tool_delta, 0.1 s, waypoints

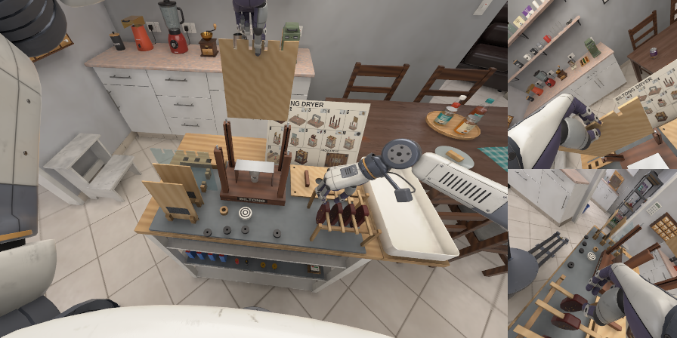R 237 507 308, 0 100 0, -99 0 11, 22, tips 15 28 124, 24 65 125, 6 65 125, -10 40 66, -22 39 60. L 11 173 558, 3 100 1, -5 1 -100, 0, tips 15 -39 124, 25 -52 126, 7 -53 125, -9 -35 64, -21 -41 53. Base. Head 6 50. Camera 691, 0 76 65, 100 0 0

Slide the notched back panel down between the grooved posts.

R500500500500500500499t500501499i500499500m500500500r500500499l500500499 L500499517500500501500t502479491i497510496m499509495r500500500l500500500 B500500500 E503499
